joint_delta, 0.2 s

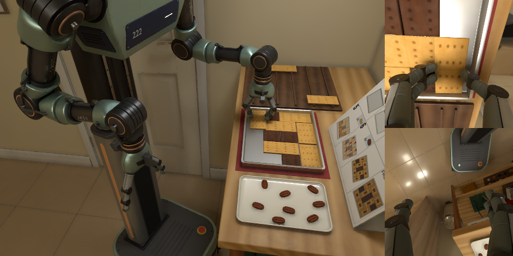R joints -40 2 141 1 -101 -89, 202 -240 98, 0 0 -100, 0 100 0, 126, tips 0 -75 146, 12 74 147, -12 74 147. L joints -15 13 113 13 -97 25, 335 287 32, 0 0 -100, -94 -34 0, 41, tips 0 29 145, 12 -29 146, -12 -28 146. Torso joints 916. Base. Camera 630 -623 728, -43 65 -62, 86 51 -6

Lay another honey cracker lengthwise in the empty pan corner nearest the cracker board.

Rt500500500i500500500m500500500 L500500500500500500505t500503500i500498500m500498500 B500500500
